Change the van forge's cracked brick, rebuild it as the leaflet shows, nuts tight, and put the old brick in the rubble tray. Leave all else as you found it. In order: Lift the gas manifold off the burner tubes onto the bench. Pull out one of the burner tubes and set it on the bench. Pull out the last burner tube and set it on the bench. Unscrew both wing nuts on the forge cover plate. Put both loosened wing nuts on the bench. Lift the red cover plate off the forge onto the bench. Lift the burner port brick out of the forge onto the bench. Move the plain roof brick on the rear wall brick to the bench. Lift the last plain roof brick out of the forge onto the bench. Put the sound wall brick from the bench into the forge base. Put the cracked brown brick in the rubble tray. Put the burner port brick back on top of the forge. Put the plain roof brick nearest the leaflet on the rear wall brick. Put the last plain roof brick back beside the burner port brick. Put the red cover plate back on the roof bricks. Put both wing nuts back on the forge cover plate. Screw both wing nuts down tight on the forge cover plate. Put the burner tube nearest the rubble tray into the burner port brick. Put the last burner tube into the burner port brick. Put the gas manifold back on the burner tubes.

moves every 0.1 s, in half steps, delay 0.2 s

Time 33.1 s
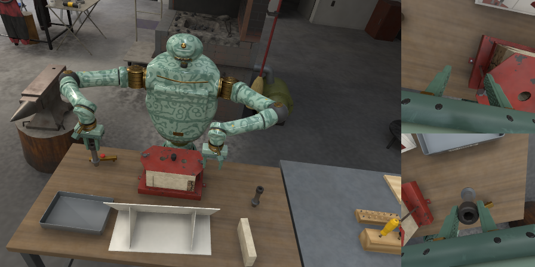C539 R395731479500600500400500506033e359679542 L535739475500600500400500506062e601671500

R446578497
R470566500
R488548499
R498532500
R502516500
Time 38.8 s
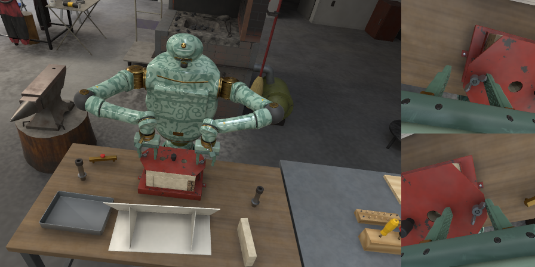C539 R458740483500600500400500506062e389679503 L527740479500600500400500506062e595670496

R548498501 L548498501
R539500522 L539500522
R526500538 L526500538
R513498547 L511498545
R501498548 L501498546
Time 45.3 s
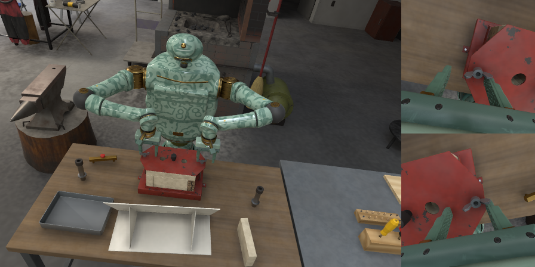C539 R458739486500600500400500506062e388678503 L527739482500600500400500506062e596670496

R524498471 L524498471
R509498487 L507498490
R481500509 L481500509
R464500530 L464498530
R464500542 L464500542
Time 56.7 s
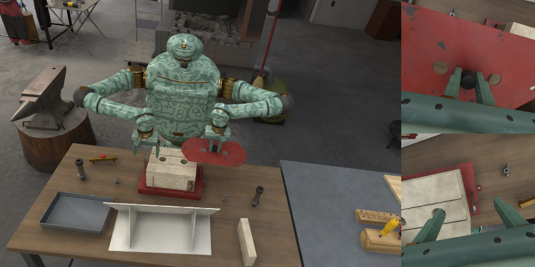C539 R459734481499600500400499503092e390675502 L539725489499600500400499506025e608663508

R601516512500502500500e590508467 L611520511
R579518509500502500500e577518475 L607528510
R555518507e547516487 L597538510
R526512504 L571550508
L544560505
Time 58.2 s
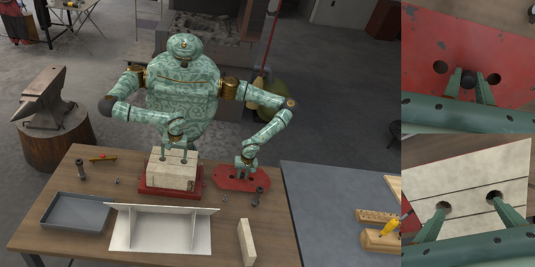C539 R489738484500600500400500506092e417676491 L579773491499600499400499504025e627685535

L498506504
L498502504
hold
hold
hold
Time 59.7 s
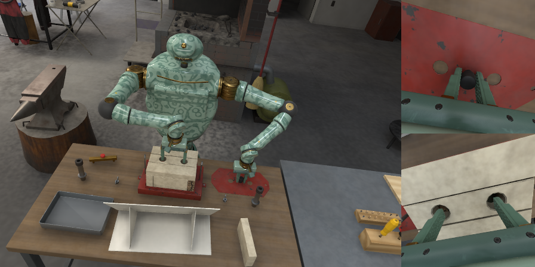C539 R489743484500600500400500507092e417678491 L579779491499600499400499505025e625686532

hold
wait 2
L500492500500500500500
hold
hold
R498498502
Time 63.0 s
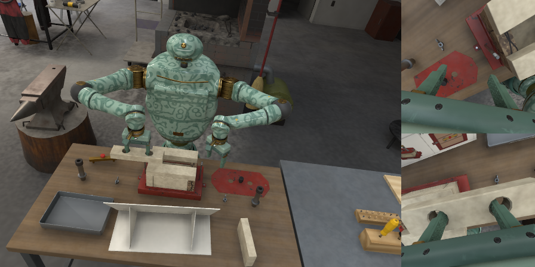C539 R446725470501600500400501507078e384671507 L537734480501600500437501578078e604668502

R410554471 L431492482500540500500
R420566473 L431494482500540500500
R433580478 L431496482498538500500
R447592483 L431500482498538500500
R463600488 L431506482500540502500
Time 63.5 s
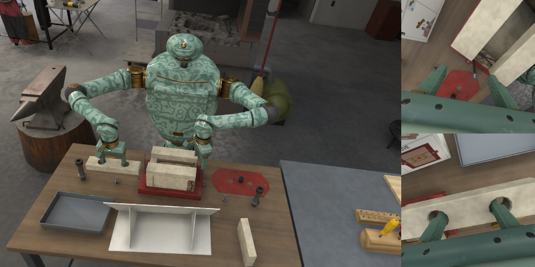C539 R422738462501600500400501506078e374681516 L518732475500600500469500595078e587668492

R478602493 L437512484500538502500
R492598498 L449518487498530500500
R500590500 L465522492498520500500
R504580502 L484516497
R504566502
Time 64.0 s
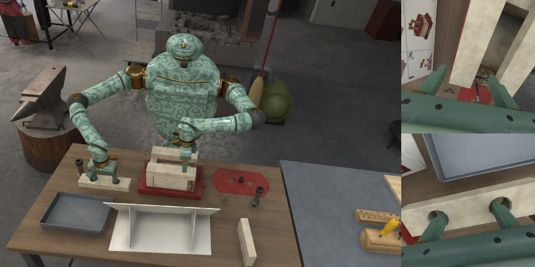C539 R412764459500600501400500506078e374694518 L501734470500600500502500600078e571672485

R504544502
R504524502
R502510502
R502508502
hold
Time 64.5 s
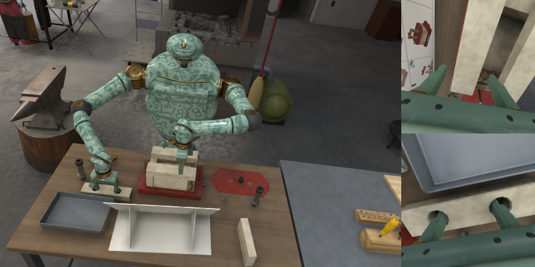C539 R413779459500600500400500507078e377701517 L499736469500600500506500600078e569674484

R502508502500498498500
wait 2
L472502502500502500500
L448506503
L440518506502502500500
L452530503
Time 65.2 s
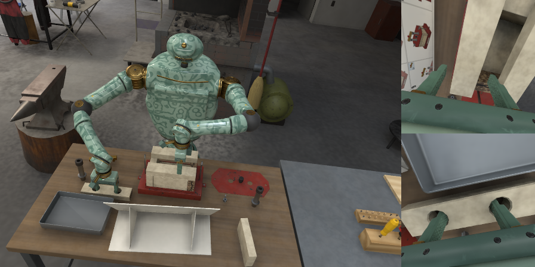C539 R413779459500600500400500506078e377702517 L496736470500600500506500600078e567674484

L474538502
L490538501
L498524500
L500510500
hold
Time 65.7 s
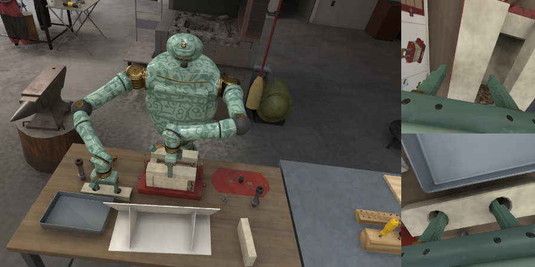C539 R413779459500600500400500506078e377702517 L488745470500600501507499600078e557680483

hold
R500498500500500500500
hold
hold
hold
hold
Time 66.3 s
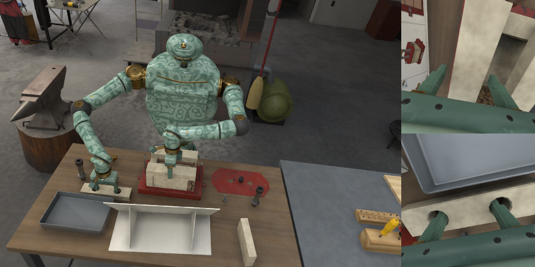C539 R413779459500600500400500506078e376701517 L488745470500600501507499600078e558680483

hold
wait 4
R500498500500500500514 L500500500500500500460
L500500500500500500460
L500498502500500500460
R500500502 L502498502500500500490
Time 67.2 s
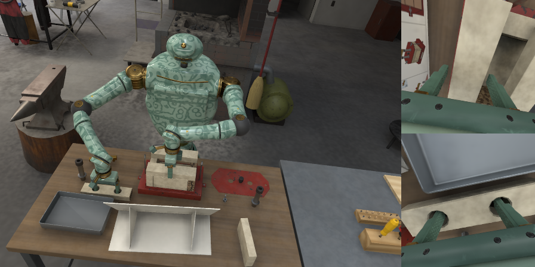C539 R413778459500600500400500506092e377701517 L488745470500600501507499600058e558680483

R500498502 L502498502500500500490
R500484504 L500498500500500500490
R502462504500500498500
R504432504500498498500 L500490502
R508410506502494500500 L502480502
R519398511502488500500 L522466493500502500500
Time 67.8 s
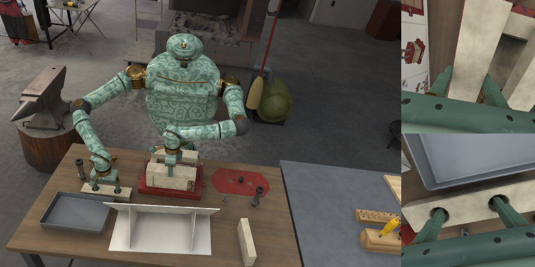C539 R413773459501600499400501506092e375698518 L488745470500600501507499600055e558680483

R531398520500480500500 L547454481500506500500
R542406528500472500500 L576454469500508500500
R550418533502464502500 L596460462500510500500
R554436535502462502500 L606474460500510500500
R556448535502462500500 L608482458500510500500
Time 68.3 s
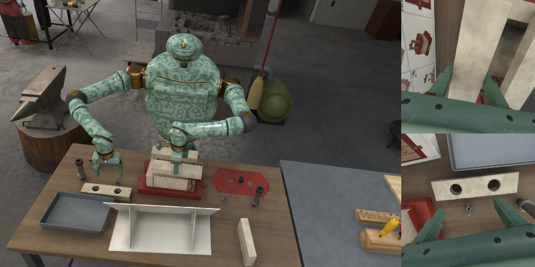C539 R419750462501600499400501492092e372689518 L497737466500600501510499599055e566676484

R556458535502462500500 L608494456500512498500
R556466537502462500500 L610502455500512498500
R556474537500462500500 L610516457500510500500
R556476535500462500500 L606526460500510500500
R554480535502462500500 L598540462500510498500
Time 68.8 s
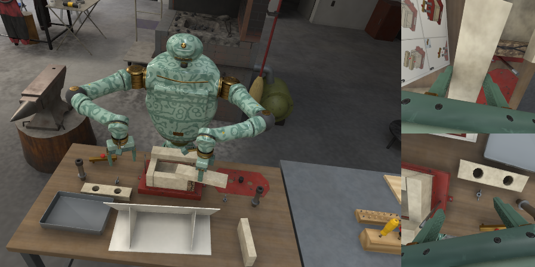C539 R433737471500600500409500459092e375683515 L525734455500600501521500598055e587677490

R554484535502462500500 L592556462500510498500
R554488535500462500500 L580574467498508500500
R556490535500462500500 L567588474498506500500
R554492537500462498500 L545600483
R554494535500462498500 L527606490498502498500
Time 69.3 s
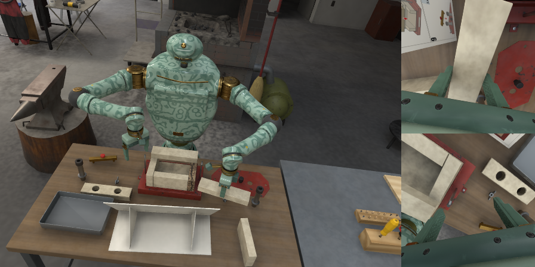C539 R448732480500600500429500430092e381680509 L550747445499600501530499595055e598687497

R554498535500462500500 L512598495
R554500535500464500500 L502582500
R554502537502464500500 L496556502
R554504535502462500500 L496534502
R554508535500462500500 L496514500
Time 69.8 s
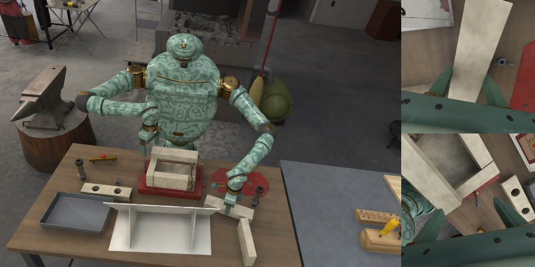C539 R462731489500600500457500410092e391680502 L557773442500600500532500595055e597700499

R554512535500464498500e549522477
R544516527500470498500e541526484
R533518520500476500500e531524488
R519512511500486500500
hold
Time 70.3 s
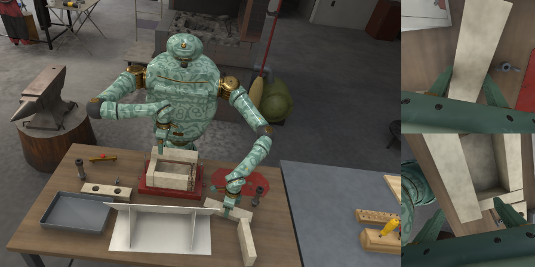C539 R476734498500600500488500401092e404684495 L557777442500600500532500595055e596703499

hold
hold
R526502498500500500486
R552508497
R558522495500502500500
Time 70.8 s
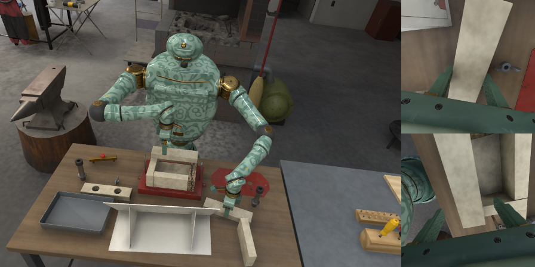C539 R478736499500600500494500400092e406686495 L557777442500600500532500595055e596702499

R544534495498502498500
R524540497
R510540499e508540504
R502526500e500530504
R500510500500500500500
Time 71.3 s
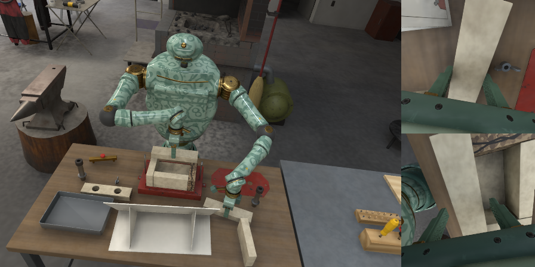C539 R489742498500600500494500400078e417690492 L557777442500600500532500595055e596702499

hold
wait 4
R500498498
hold
hold
hold
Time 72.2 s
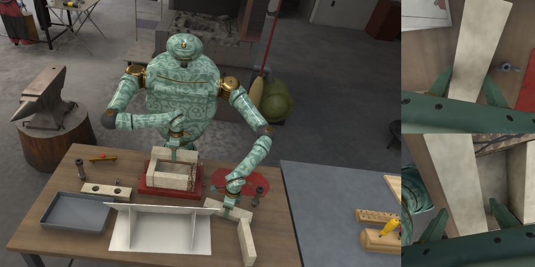C539 R489746498501600500494500400078e417694492 L557777442500600500532500595055e596703499

L500498500
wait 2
R500500502
R500500502500500500460 L498500502500500500522
R500500502500500500460
R500500502500500500460
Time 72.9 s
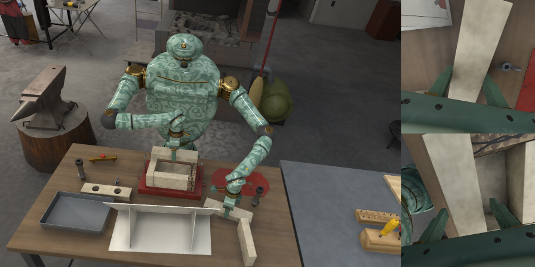C539 R490746498501600500493500400078e417694492 L557777442500600500532500595055e596702499

R500500500500500500490
R500500500500500500490
R500500500500500500490
L500498500
L500482500
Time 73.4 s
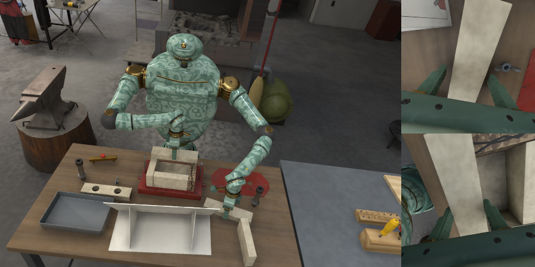C539 R490746498501600500493500400055e417694492 L557777442500600500532500595077e596703499

R500498502 L498460500
R500488502 L500436500500498500500
R498474502 L500424498500494502500
R486450501500496500500 L504430492500484502500
R470428500500490500500 L507450486502472504500
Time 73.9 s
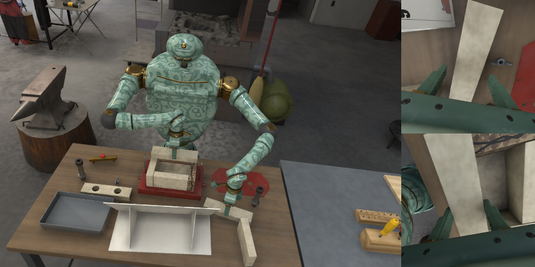C539 R490744498500600500493500400055e417693492 L557767441500600500531500595077e597699499

R444424497500482500500 L509468479502464504500
R420436497500474500500e421468523 L509478477500462506500
R402456496500470500500e404490536 L509482477500462506500
R394474496500466502500e400504544 L509486477500462504500
R389490495500466502500 L509490477498460504500
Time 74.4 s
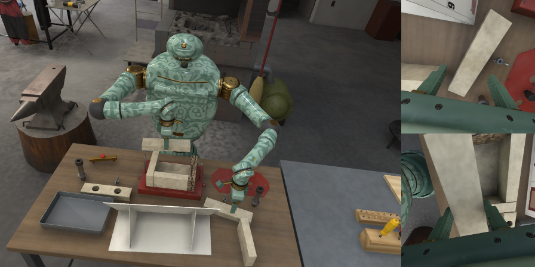C539 R476728497501600500509500400055e406682494 L559757437496600500503500600077e598693498

R389504495500466502500 L509492477498460506500
R392518496500466502500 L511492477498460506500
R394528496500466502500 L511492477498460504500
R400542496500468500500 L511494477496462504500
R404554496500470500500 L511496475496462504500
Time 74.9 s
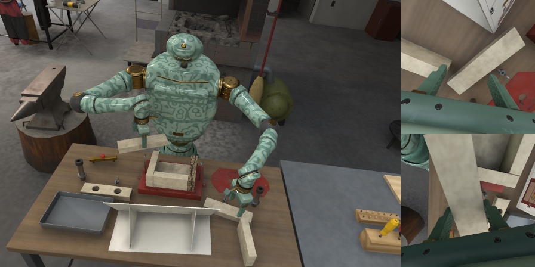C539 R448729496501600500539500408055e381687510 L562755430491600498467499594077e596692497

R412566497500474502500e453554585 L511498475496462504500
R422576497498476502500e465550580 L509498475496462504500
R436588498498480502500 L511498477496460504500
R448594499498484502500 L513498477496460504500
R464600500500490500500 L513498475496462502500
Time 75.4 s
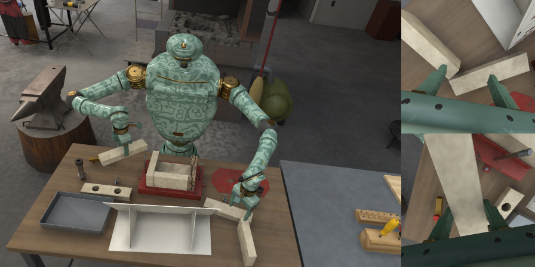C539 R425746494501600500561500421055e366700532 L564754424489599492436500577077e595691495

R476604499500494500500 L513500475494462502500
R488592501 L511500475494460502500
R496572502498498500500 L513500477494460502500e494492494
R500550502 L513500475494462502500
R500532502 L513500475494462502500
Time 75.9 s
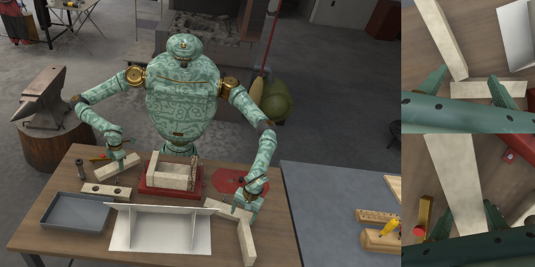C539 R418771494500600500566500425055e365710542 L567754417491598485413500549077e593691494

R500516502 L513502475494462502500
L513502477494462500500
L513502477494460500500
L513500475494460500500
L513500479494466500500
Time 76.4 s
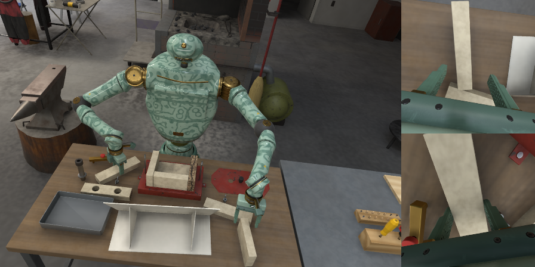C539 R418777494500600500566500425055e366714543 L571755411496597478401500516077e589690492

L509500483496474498500
L505500490496484498500
hold
hold
R500498500500500500500
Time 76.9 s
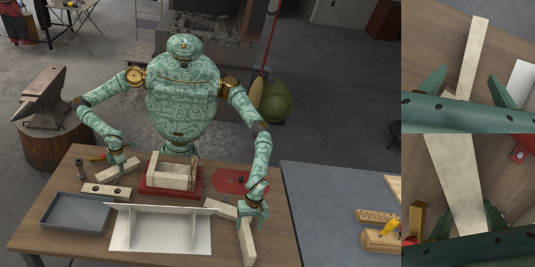C539 R418777494500600500566500425055e366714543 L573756406502597474400500491077e585691490

hold
hold
hold
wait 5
R500498500500500500522
hold
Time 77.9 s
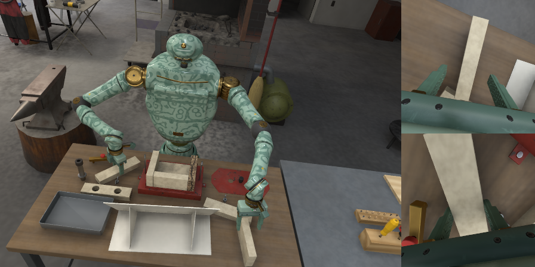C539 R418777494500600500566500425055e366714543 L573756406502597474400500492077e585691490

hold
R500500502
R500492502
R500470502
R504442502500502500500
R512414501500508500500
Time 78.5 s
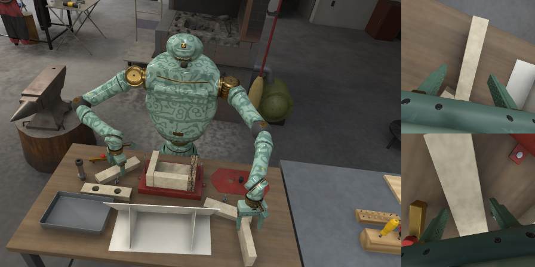C539 R418777494500600500566500425077e366713543 L573756406502597474400500492077e585691490

R524402501500516500500
R538402500500528500500
R550412497502534500500
R554426497502538500500
R556442497502540500500
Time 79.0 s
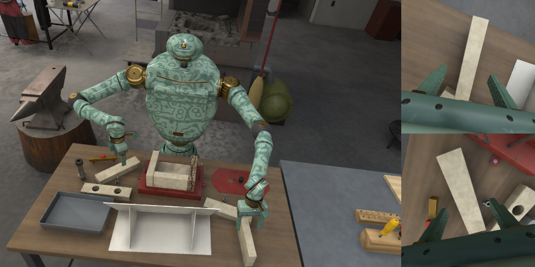C539 R423756494500600499557499418077e365705537 L573756406502597474400500492077e585691490

R556452499502540500500
R556458499500538500500
R554464497500538500500
R556468497500538500500
R556472497502538500500
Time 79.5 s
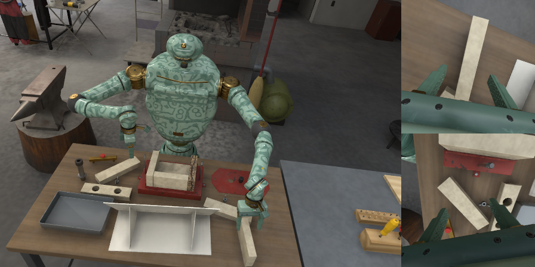C539 R437741493500600500525500403077e372697521 L573756406502597474400500492077e585691490

R556474499502540498500
R554476499500540498500
R554478499500538500500
R554480497500538500500e548476461
R556484497500538498500
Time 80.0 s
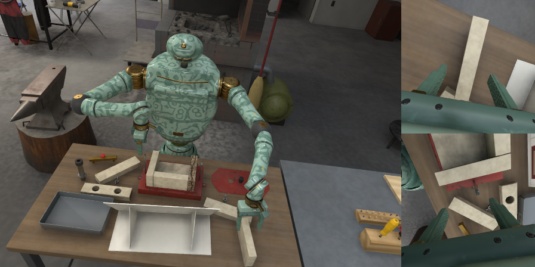C539 R452733492500600500490500401077e382688508 L573756406502597474400500492077e585691490

R554486499500538498500
R554486499500538500500
R556488499500538500500
R556490497500540500500
R554492497500540498500
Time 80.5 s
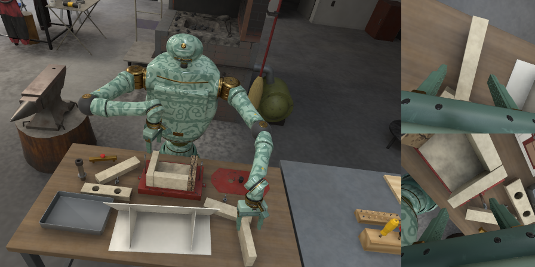C539 R466729491500600500456500410077e395681499 L573756406502597474400500492077e585691490

R554492497500538498500e549486481
R554494499500538498500
R554496499498538500500
R554496497498538500500
R554498497500538498500
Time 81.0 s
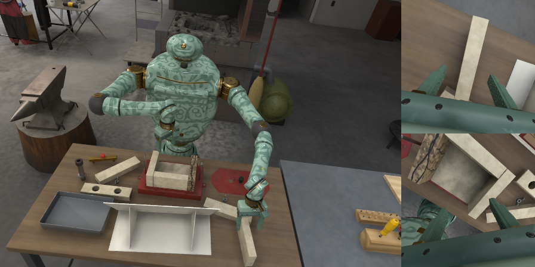C539 R481728490500600501427500432077e409675493 L573756406502597474400500492077e585691490

R556500499500538498500
R556502499500538498500
R554504499500538500500
R554508497500538500500e552496497
R554512497500538498500e556500499
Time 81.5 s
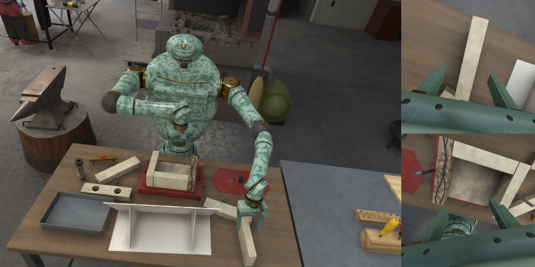C539 R495728489500600500408500461077e423669491 L573756406502597474400500492077e585691490

R554516497498538498500e554500501
R552522499498538498500e550506501
R544534499500532498500
R530554498500520498500
R516564499500510500500
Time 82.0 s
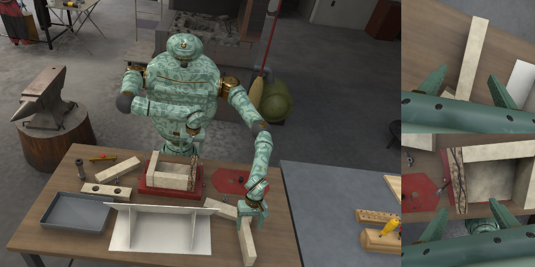C539 R509731488500600500400500496077e438669491 L573756406502597474400500492077e585691490

R504558502
R500544502498500498500
R500522500498500498500
hold
R500498502
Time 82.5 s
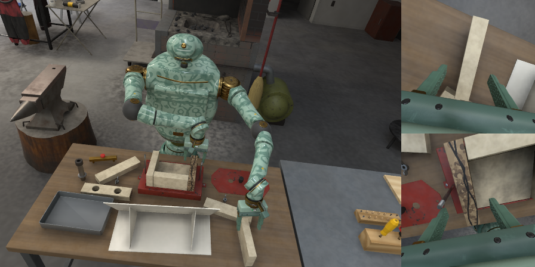C539 R514746488500600500400500506077e443677491 L573756406502597474400500492077e585691490

hold
R498508502500500500475 L498508500500500500475
R498532500 L498532498
R498550500 L498552496500502500500
R500552500498502502500 L500556498
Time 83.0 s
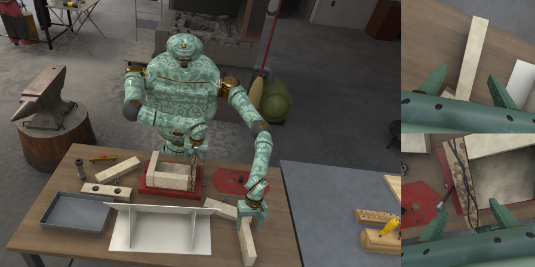C539 R514747488500600500400500506076e443678490 L573756406502597474400500492063e585691490

R500540500 L500544500
R500522502500500500500 L500522502
hold
hold
hold
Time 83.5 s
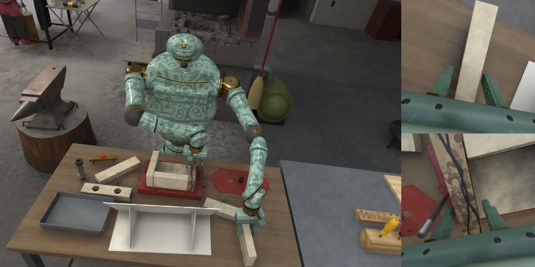C539 R514758488499600500400499507052e444685491 L573768405502597474400500492052e580697489

L500498500
hold
R500498502
hold
R500498502
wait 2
R498498502500500500460 L500498502500500500460
R498498502500500500460 L500498502500500500460
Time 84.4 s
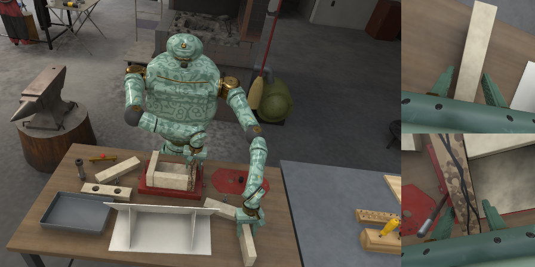C539 R514758488499600500400499506052e444685491 L573768405502597474400500492052e579697489

R500500500500500500460 L500498500500500500462
R500500500498500500490
R500500500498500500490
R500500500500500500490
R500494500 L500492502
